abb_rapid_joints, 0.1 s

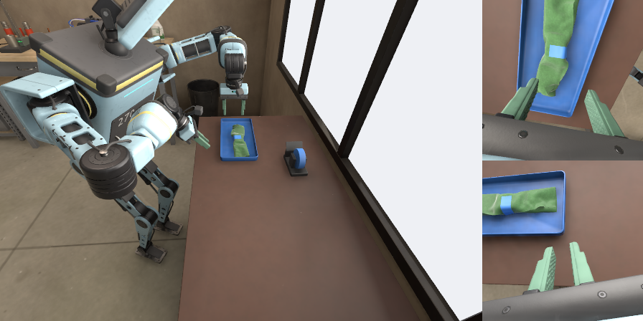R joints 115 30 -92 136 -130 79 -103, 421 -21 107, 51 33 -79, 54 -84 -1, 22. L joints 135 41 -101 110 102 -89 -2, 466 185 146, -1 5 -100, -94 -35 0, 66. Torso joints 399. Base. Camera 738 -664 634, -20 73 -65, 96 29 3
T_ROB_R: MoveAbsJ [115.0,30.1,-91.7,135.5,-129.7,79.0,-103.0], vmax, fine, tool0;
T_ROB_R: g_MoveTo 21.5;
T_ROB_L: MoveAbsJ [134.7,40.9,-100.6,110.0,102.3,-89.4,-2.2], vmax, fine, tool0;
T_ROB_L: g_MoveTo 66.0;
Set_torso [399.4];
Set_base [0.0,0.0,0.0];

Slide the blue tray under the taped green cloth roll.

T_ROB_R: MoveAbsJ [115.3,31.4,-91.5,136.2,-129.0,78.9,-103.5], vmax, fine, tool0;
T_ROB_L: MoveAbsJ [135.0,43.3,-99.2,111.5,103.2,-88.7,-2.7], vmax, fine, tool0;
Set_torso [400.8];
Set_base [0.0,-0.1,0.0];
